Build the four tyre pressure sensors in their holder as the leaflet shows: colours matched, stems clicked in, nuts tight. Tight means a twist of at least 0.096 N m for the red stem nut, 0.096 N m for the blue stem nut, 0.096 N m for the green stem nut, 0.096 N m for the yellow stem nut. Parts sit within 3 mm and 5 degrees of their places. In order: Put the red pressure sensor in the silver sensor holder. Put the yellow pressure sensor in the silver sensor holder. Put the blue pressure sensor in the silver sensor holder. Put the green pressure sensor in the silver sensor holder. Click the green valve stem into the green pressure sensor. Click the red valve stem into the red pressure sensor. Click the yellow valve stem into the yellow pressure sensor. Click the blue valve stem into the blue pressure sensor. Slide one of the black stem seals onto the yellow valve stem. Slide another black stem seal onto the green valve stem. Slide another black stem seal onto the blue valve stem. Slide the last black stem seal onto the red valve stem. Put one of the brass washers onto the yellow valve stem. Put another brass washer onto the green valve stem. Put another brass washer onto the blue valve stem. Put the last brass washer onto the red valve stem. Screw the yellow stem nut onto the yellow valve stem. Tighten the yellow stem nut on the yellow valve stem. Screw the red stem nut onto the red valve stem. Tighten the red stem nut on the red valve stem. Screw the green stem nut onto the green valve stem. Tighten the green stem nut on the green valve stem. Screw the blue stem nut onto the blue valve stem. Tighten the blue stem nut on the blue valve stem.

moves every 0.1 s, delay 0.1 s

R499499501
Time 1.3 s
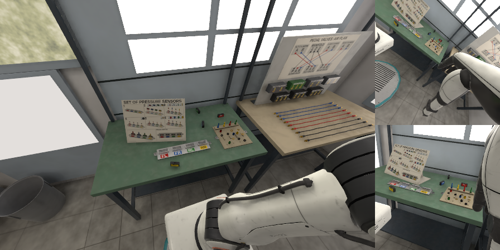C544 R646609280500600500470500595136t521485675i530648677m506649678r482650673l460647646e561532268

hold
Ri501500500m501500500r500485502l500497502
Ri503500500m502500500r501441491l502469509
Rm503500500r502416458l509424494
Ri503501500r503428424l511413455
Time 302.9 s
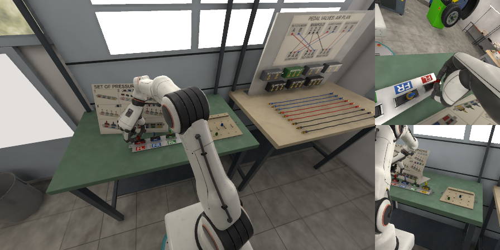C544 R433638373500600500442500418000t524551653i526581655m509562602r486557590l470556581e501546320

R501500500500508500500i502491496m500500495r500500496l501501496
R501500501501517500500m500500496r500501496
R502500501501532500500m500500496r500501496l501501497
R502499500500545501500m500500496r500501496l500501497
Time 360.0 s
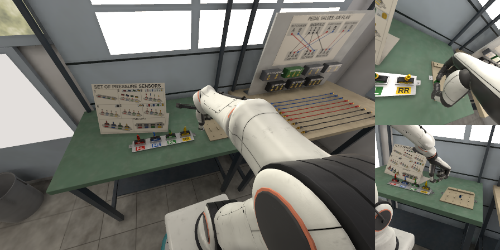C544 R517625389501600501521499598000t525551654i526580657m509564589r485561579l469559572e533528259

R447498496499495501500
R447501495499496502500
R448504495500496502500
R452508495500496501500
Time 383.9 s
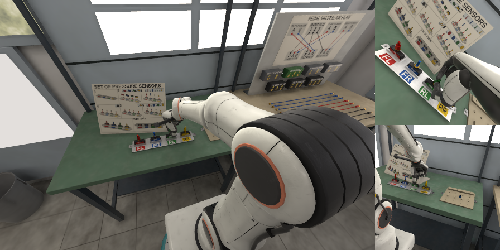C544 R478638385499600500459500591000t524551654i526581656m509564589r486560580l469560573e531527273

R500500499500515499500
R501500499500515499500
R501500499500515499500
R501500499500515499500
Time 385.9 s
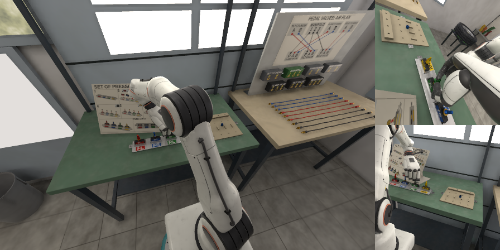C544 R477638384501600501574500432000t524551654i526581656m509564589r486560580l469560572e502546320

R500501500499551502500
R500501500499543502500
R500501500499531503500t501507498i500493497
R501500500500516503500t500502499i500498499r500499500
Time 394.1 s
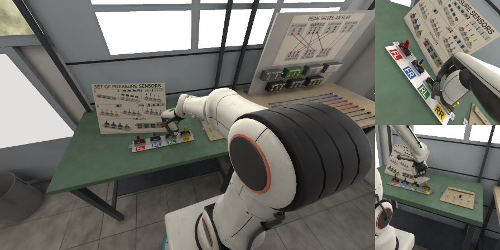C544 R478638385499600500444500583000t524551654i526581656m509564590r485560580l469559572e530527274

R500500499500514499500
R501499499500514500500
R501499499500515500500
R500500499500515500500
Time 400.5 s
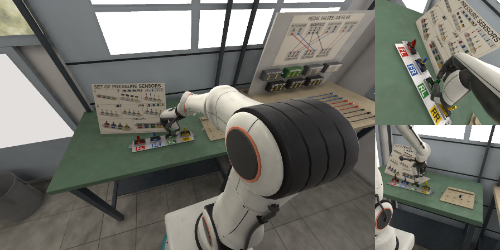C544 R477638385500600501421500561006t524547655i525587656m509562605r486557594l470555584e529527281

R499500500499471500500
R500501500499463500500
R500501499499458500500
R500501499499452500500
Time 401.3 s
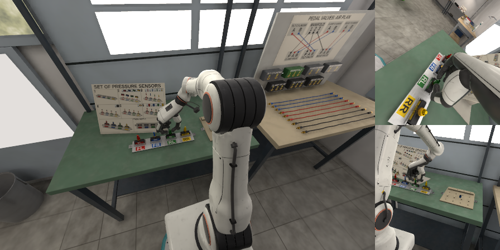C544 R476638385499600502412500453006t524547655i525587656m509562605r486557594l470555584e523536311

hold
R501500498
hold
hold
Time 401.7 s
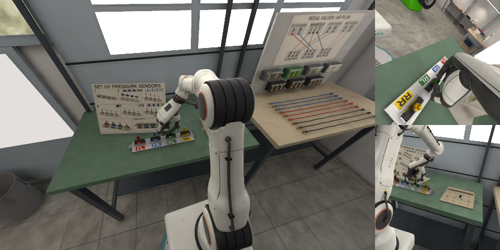C544 R476638385499600500416500446006t524547655i525587656m509562605r486557594l470555584e522537313

hold
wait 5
R501499499500498500500
R501499499500495500500t500503500i500498500
Rt500505500i500495501
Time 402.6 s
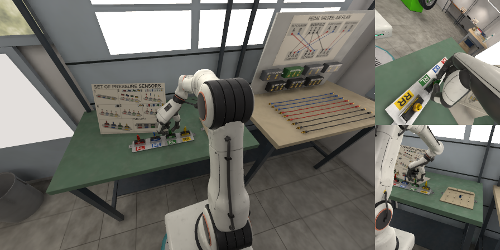C544 R477638385500600500417500444006t524547655i525587656m509562605r486557594l470555584e522537314

Ri500495500
R501500499t500504500i500495500
Rt500499499i500499499
Rt501504497i501494497m500500498r500501498l500500499
Rt501510495i502489494m500499495r500500496l500500496
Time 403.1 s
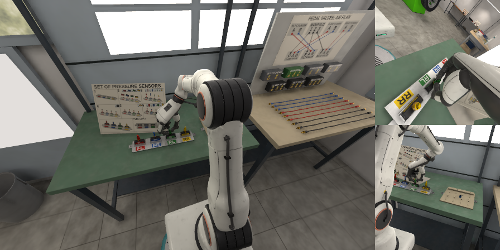C544 R477638385500600500418500443001t524550655i525583657m509562605r486557594l470555584e522537314

Rt502514493i503486492r500500496l501501496
R500499499500501500500i503487493m500500495r500500496l501501496
R500500500500508500500t502514494m500500495r500500496l501501496
R501501500500517500500r500500496
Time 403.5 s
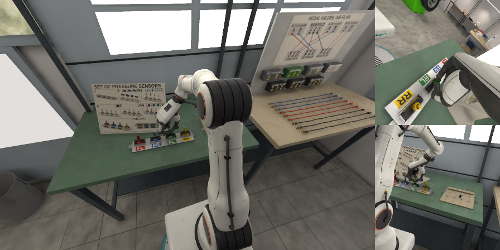C544 R476638385500600500417500445000t525552653i527581656m509561599r486557589l470556580e522537314

R502500500500532500500m500500496r500501496l500501497
R502500500501546500500t502513494i501486493m500500496r500501496l500501497
R503500499501550500500
R503500499502549501500m500501496r499501496l500501497
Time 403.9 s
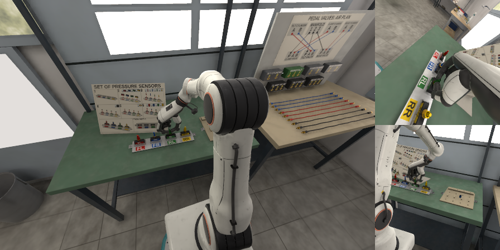C544 R477639386501600498400501496000t524552653i526581656m509561594r486558584l470558575e526531299

R503500499502542501500
R502499498502533500500
R502499499502529500500m500502498r500502498l500501499
R502500499502527500500
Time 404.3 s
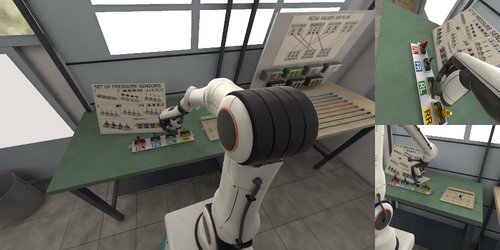C544 R477639386500600498415501552000t524552654i526581656m509562590r486558581l469559573e529527283

R501500499502523499500
R501500499501518499500r499502499
R501499499501515500500
R501499499501515500500
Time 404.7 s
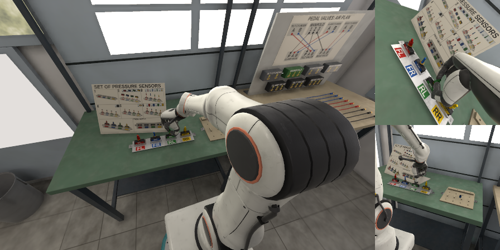C544 R478639385500600499436501577000t524552654i526581656m509564589r486561579l469560572e530527276

R500500499501515499500
R500500499500514499500
R500499499500514500500
R501500499500515500500
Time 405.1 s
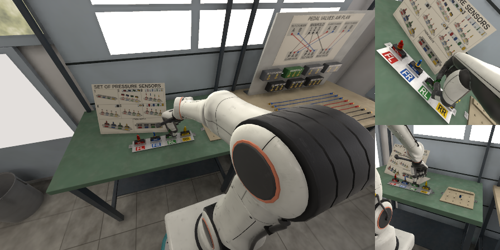C544 R478639385500600499455501589000t524552654i526581656m509564589r485561579l469560572e531527273

R501500499500515500500
R500500499500514499500
R500500499500514499500
R500500499500515499500
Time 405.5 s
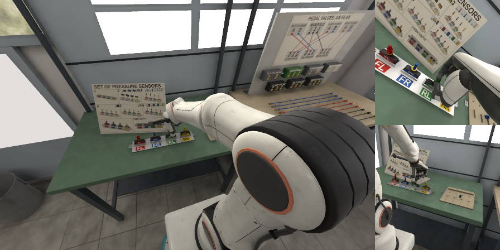C544 R478639385499600500475500597000t524552654i526581656m509564589r485561579l469560572e531527272

R501500499500515499500
R501500499500515499500
R501500499499519500500
R501500498499527500500
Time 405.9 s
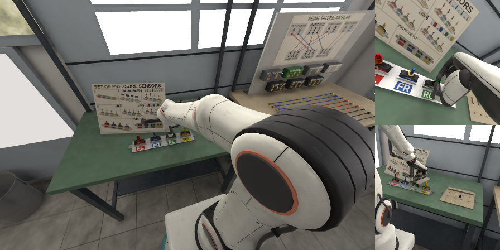C544 R478639385499600500499500600000t524552654i526581656m509564589r485561579l469560572e530527274

R501500498500533499500
R500501498500539499500
R500501499499544499500
R500501499498548499500
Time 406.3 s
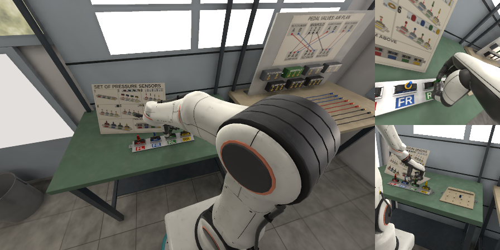C544 R478639385498600501550500587000t524552654i526581656m509564589r485561579l469560572e523527283

R500501498498551499500
R499502498498554499500
R499502498498554499500
R499502498497554500500
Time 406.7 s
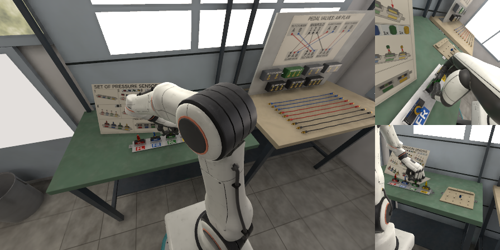C544 R478638384499600502596500526000t524552654i526581656m509564589r485561579l469560572e508534300

R499502498497554500500
R499502499498554501500
R499502499498555501500
R500502500498554501500
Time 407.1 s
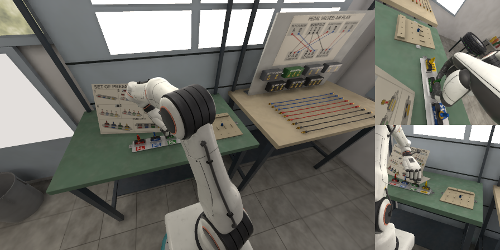C544 R477638384501600502585501447000t524552654i526581656m509564589r485561579l469560572e502544317

R500502500498554502500
R500501500499552502500
R500501500499541502500
R500501500499529503500t502508497i502491496
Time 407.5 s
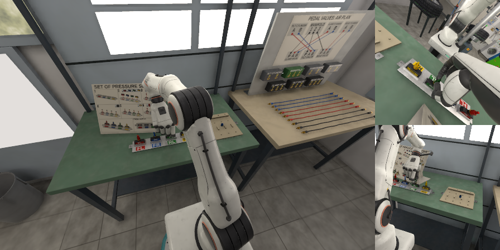C544 R477639384502600501523500403000t524552653i526581656m509564589r485561579l469560572e507548325

R501500500500515503500t500502499i500498499
Rt500499500i500501500
R501499499t500498500
R500498499500496501500i500502500
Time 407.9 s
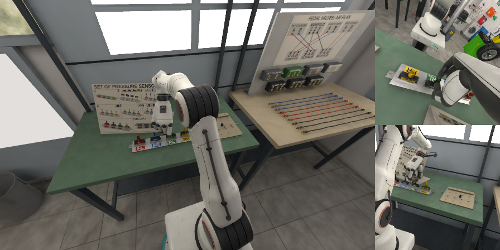C544 R477639384501600500504500400002t523550654i526582656m509564589r485561579l469560572e509547326

R500499499500486501500t501498500i500502500
R500499498500473501500t500498500i499503500
R501499498500459500500t500498500
R501499498500450500500i500501500
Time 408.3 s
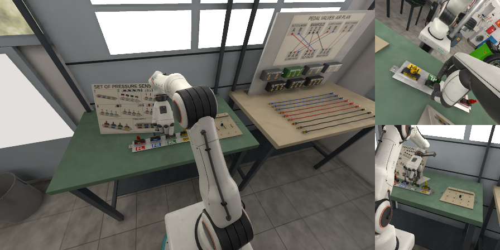C544 R477638384499600501533501405005t524548654i525585656m509564589r485561579l469560572e505547323

R501499498500447499500r501500500l499500500
R502499498500448498500
R502499499500448499500
R501499499500447499500i499501500m500499505r500498503l501498503
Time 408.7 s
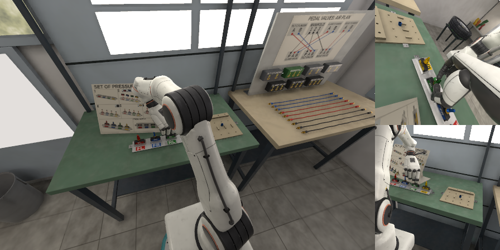C544 R478639384499600500590501457007t524547654i525586656m509564589r486561579l468560572e503541312

R501498499501448499500i500501500m500498510r500495505l501499505
R502498499501447500500t501500501i500501500m500497511r499497509l501499506
R502498500501447500500m500499510r499499505l502496505
R502498500501448500500m500500506r500500504l502497505
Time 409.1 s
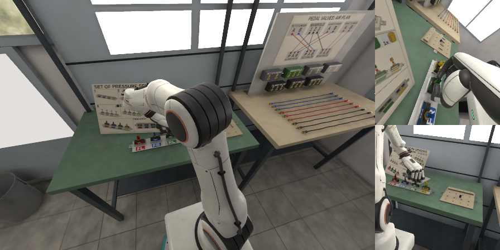C544 R478639384500600499594501535006t524547654i525587657m509561599r486557586l468558578e512531295

R501498499501449500500r500500503l501498504
R501498499502451501500m500501502
R501498500502454501500r500500503l500500502
R501498500501458501500r500500503l501500502
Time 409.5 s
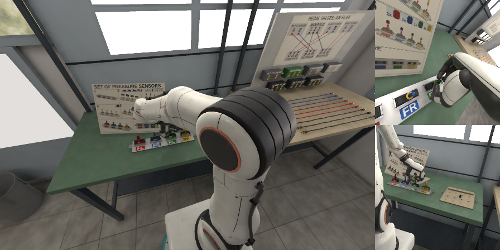C544 R478639385501600499544500590006t525547655i525587657m509562604r486557590l469555583e526527280

R501498500501465502500r500500503
R501498500501475502500
R501498500501482502500m500500501
R501498501501484501500
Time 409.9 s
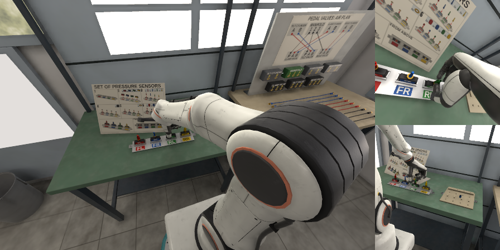C544 R478639385501600499497501600006t525547655i525587657m509562605r486557593l470555584e531527273

R501498501501484501500
R501499500500484501500
R501499500500484501500
R501499501500485501500
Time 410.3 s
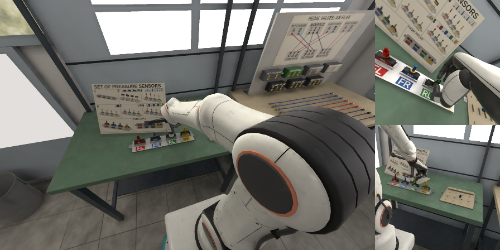C544 R478638385501600499473501596006t525547655i525587657m509562605r486557593l470555584e531527272

R502499501500485501500
R501500501500485501500
R501500501500486501500
R500499501500486501500
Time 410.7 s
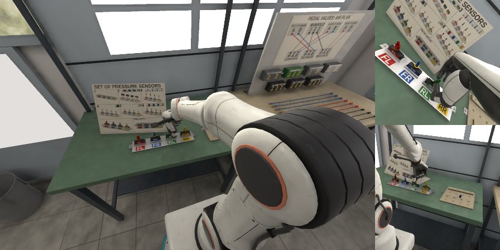C544 R478639385501600500451501587006t525547655i525587657m509562605r486557593l470555584e530527274

R500499500500485501500
R500499500500484501500
R500500500500481501500
R500500500500477500500
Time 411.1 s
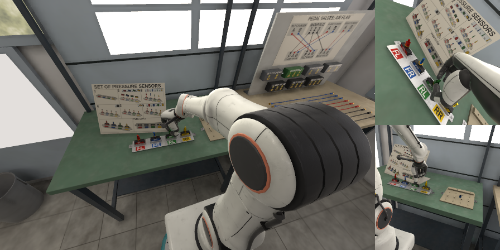C544 R478638385500600500432500573006t525547655i525587657m509562605r486557593l470555584e530527278

R500500500499476500500
R500499500499475501500
R500500500499469501500
R500500500499462500500
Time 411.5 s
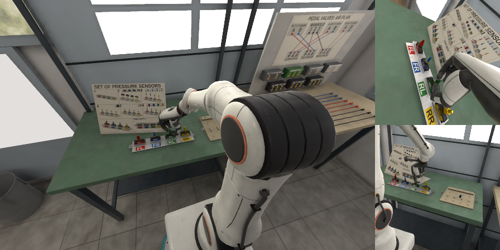C544 R477638385500600501409500542006t525547655i525587657m509562605r486557593l470555584e528528288

R499501500499457500500
R499501499498452500500
R499501498498453500500
R500501499498462499500
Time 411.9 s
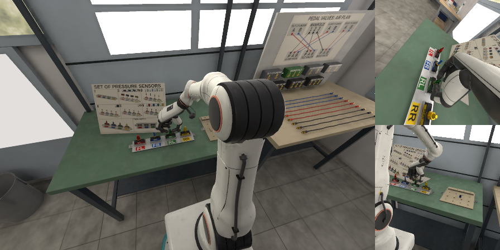C544 R476638385500600502403500475006t525547655i525587657m509562605r486557593l470555584e525533307

R500500499497475499500
R501500499497489499500
R501500499498497499500
hold
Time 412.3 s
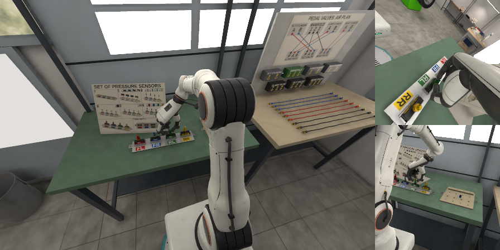C544 R476638385499600501415500447006t525547655i525587657m509562605r486557593l470555584e522537313

hold
hold
hold
hold
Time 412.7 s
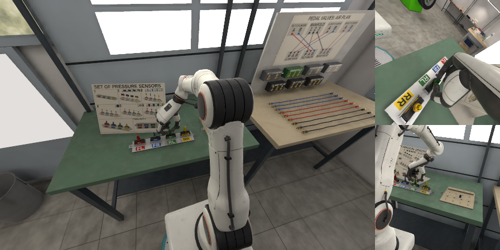C544 R476638385500600500416500446006t525547655i525587657m509562605r486557593l470555584e522537314

R501499498500495500500
R501500498500491500500t500503500i500497500
R500500499500494500500t499505500i500495500
R501500499
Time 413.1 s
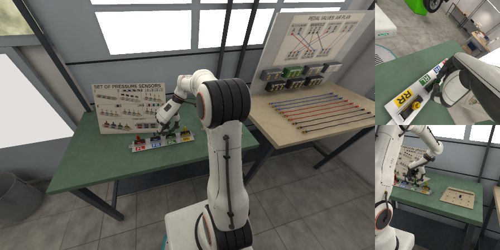C544 R476639385500600500420500439003t525549655i525585657m509562605r486557593l470555584e521538315

Rt500503500i501495500
Rt501500499i501497499
Rt501507496i501492496m500500497r500501497l500501498
Rt502513493i502487492m500499495r500500496l501500496
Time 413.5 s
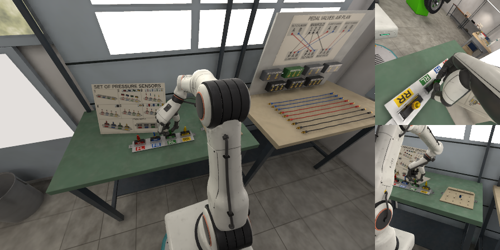C544 R476639385500600500420500439000t525551654i526582657m509562605r486557593l470555584e521538315

Rt502515493i503486492r500500496l501501496
R500499499500501500500t502515493i503485492m500500495r500500496l501501496
R500501499500508500500m500500495r500500496l501501496
R501502500500516500500r500501496
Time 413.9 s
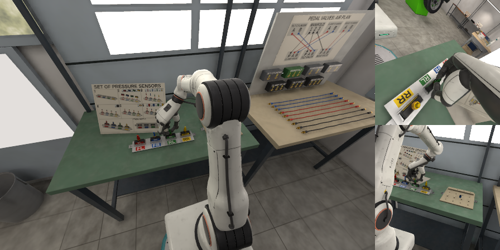C544 R476639385500600500417500443000t525552654i526581656m509562598r486557587l470556579e522538315

R502502500501528500500m500500496r500501496l500501497
R502502500501538500500m500500496r500501496l500501497
R503502499501542501500
R503502499501543501500m500501496r499501497l500501497
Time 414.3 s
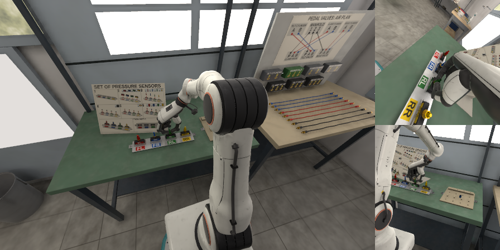C544 R476639385500600499400500491000t524552653i526581656m509562593r486558583l470558575e526532303

R503503499501543500500
R503503499502541500500
R502503499502536500500m500502498r500502498l500501499
R502503498502530500500
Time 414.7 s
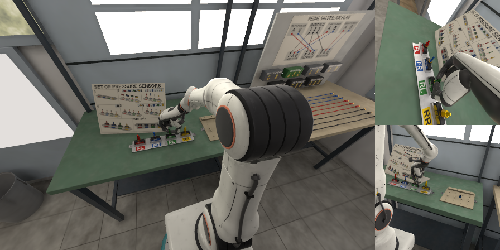C544 R477639386499600499413500550000t524552653i526581656m509563590r486559581l469559573e528528286

R502504498501526499500
R502504499501522499500
R501504499501518499500
R501504498501516499500
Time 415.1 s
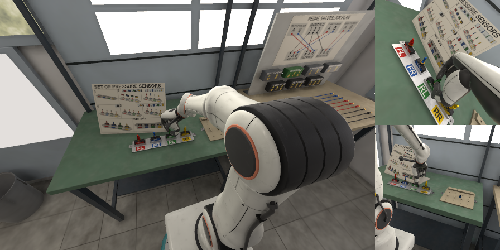C544 R478640386499600499435500576000t524552653i526581656m509564589r486560580l469559572e529527278

R501504498501515499500
R501504499500514499500
R501504499500514500500
R500504498500515500500
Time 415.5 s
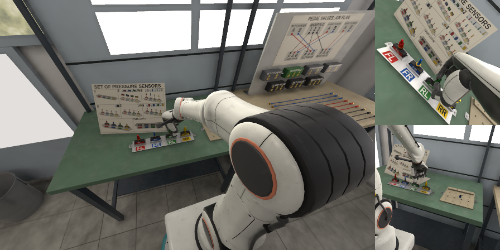C544 R478640386499600500454500589000t524552653i526581656m509564589r486560580l469559572e530527274

R500504498500514499500
R501504499500514499500
R501504498499514499500
R501504498499514499500
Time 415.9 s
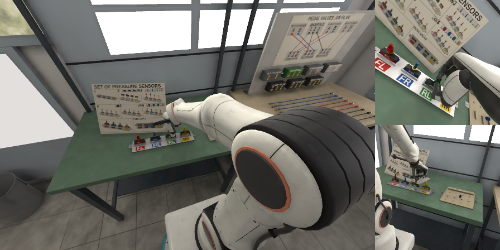C544 R478640385499600500474500597000t524552653i526581656m509564589r486560580l469559572e531527273

R501505498500515499500
R500505498500519499500
R501505498499523499500
R501505498499524499500
